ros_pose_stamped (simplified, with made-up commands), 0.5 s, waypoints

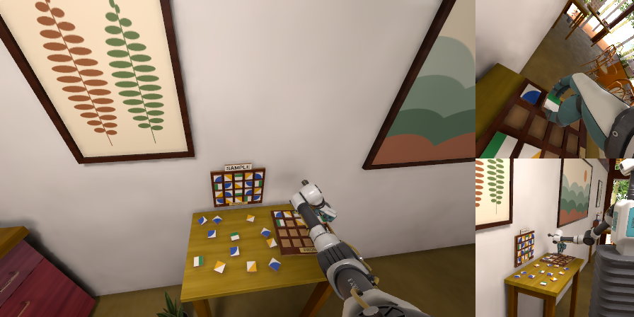R 376 -660 45, 0 0 -100, -40 -91 0, 33, tips 15 23 124, 24 71 125, 7 71 125, -10 43 56, -22 42 51. Base. Camera 73 -45 730, 77 -37 -52, -43 -90 0
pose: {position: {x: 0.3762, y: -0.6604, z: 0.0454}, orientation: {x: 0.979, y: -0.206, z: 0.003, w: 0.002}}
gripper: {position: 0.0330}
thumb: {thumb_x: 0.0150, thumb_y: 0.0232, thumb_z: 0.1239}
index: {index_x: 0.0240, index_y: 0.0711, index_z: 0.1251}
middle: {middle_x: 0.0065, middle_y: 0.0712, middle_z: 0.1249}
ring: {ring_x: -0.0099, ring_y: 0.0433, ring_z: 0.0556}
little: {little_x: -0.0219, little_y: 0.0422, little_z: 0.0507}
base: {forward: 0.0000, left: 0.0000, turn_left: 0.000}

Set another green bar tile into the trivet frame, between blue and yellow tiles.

pose: {position: {x: 0.3758, y: -0.6603, z: 0.0346}, orientation: {x: 0.978, y: -0.206, z: 0.002, w: 0.002}}
gripper: {position: 0.0181}
thumb: {thumb_x: 0.0159, thumb_y: 0.0363, thumb_z: 0.1210}
index: {index_x: 0.0225, index_y: 0.0646, index_z: 0.1232}
middle: {middle_x: 0.0062, middle_y: 0.0645, middle_z: 0.1230}
ring: {ring_x: -0.0100, ring_y: 0.0436, ring_z: 0.0555}
little: {little_x: -0.0216, little_y: 0.0422, little_z: 0.0506}
base: {forward: 0.0000, left: -0.0001, turn_left: 0.000}
